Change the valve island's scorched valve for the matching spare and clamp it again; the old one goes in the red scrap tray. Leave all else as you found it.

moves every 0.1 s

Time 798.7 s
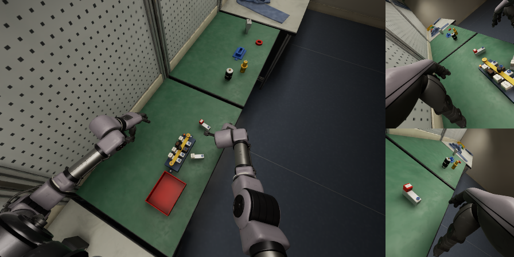C564 R537714343500600500546500589096t515488623i526605624m505606625r484606622l460602603e536623251 L433686338500600500454500411096t515512623i526395624m505394625r484394622l460398603e379637246

hold
Lm500502500
Lm500519499r501511501l500502501
Lm500544485r504542494l505524507
Lm500554462r505562467l511553495
Li500501500m500539457r503549448l512559467
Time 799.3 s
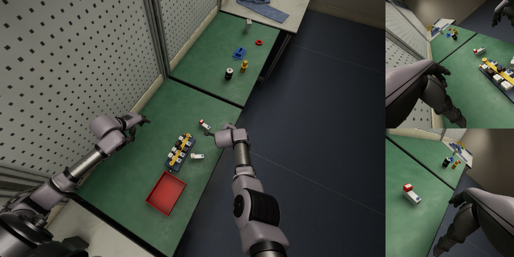C564 R537714343500600500546500589096t515488623i526605624m505606625r484606622l460602603e536623251 L433686338500600500454500411080t515512623i526395624m505441608r488440612l467428609e379637246

Lm500516471r501520459l507536454
Lm500504488r500503481l501509467
Li500499500m500501494r500501493l499498486
Lm500500495r500500495l500499494
Rm500498500
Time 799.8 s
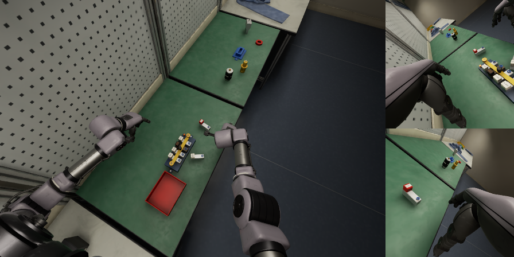C564 R537714343500600500546500589096t515488623i526605624m505606625r484606622l460602603e536623251 L433686338500600500454500411072t515512623i526395624m505457576r489461568l473462561e379637246

Rm500481499r501490501l500498501
Rm500456485r504458494l505476507
Rm500446462r505437467l511447495
Ri500499500m500461457r503451447l512441467
Rm500484471r501480455l507464454
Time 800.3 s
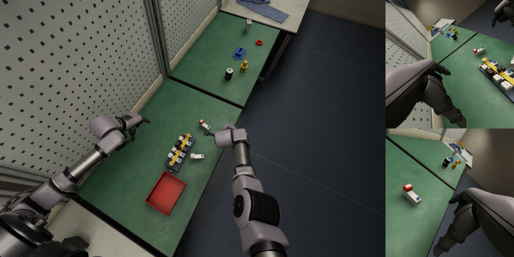C564 R537714343500600500546500589073t515488623i526605625m505547590r489542589l472546596e536623251 L433686338500600500454500411072t515512623i526395625m505456574r489460567l473463560e379637246

Rm500496488l501491467
Ri500501500m500499494r500500493l499502486
Rm500500495r500500498l500501494
B500499502
B502496507
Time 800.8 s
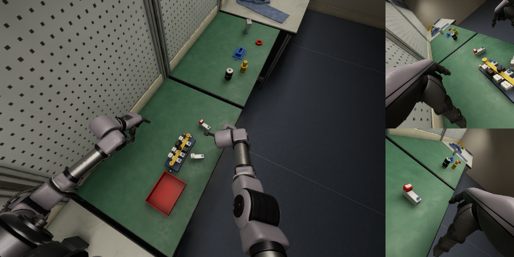C564 R537714343500600500546500589072t515488623i526605624m505544574r489540566l473538560e536623251 L433686338500600500454500411072t515512623i526395625m505456574r489460567l473463560e379637246

B504493514
B506489521
B507485528
B509481535
B511478540
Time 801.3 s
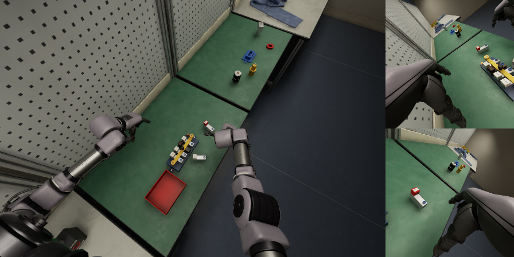C564 R539711345500600500545500589072t515488623i526605625m505544574r489540566l473537560e540619253 L435683339500600500455500411072t515512623i526395625m505456574r489460567l473463560e382633247

B513474546
B515471552
B516469559
B518467563
B520464569
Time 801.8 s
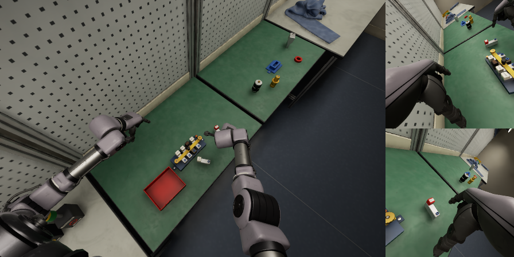C564 R532708343500600500544500590072t515488623i526605625m505544574r489540566l473537560e534617251 L428680335500600500456500410072t515512623i526395625m505456574r489460567l473463560e377631242

B521462572
B522459577
B523458580
B524456583
B525455586
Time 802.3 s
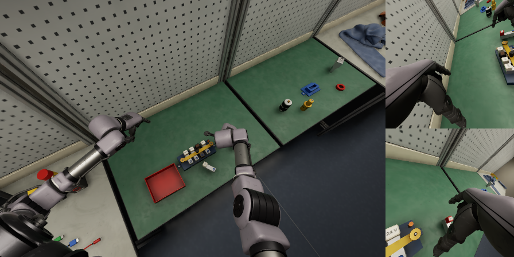C564 R540712343500600500544500590072t515488623i526605625m505544574r489540566l473537560e541620251 L436684336500600500456500410072t515512623i526395625m505456574r489460567l473463560e384634243

B525455584
B525455585
B526454587
B526455588
B525456585
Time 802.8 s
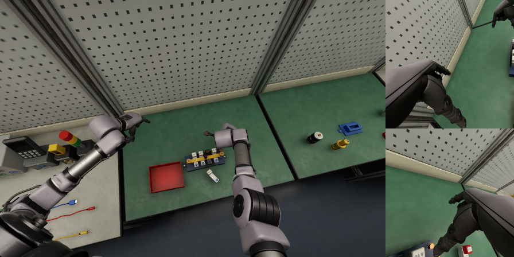C564 R539710345500600500544500590072t515488623i526605625m505544574r489540566l473537560e540618254 L435682338500600500456500410072t515512623i526395625m505456574r489460567l473463560e383632245

B525456584
B524457581
B523457580
B522459578
B521461574
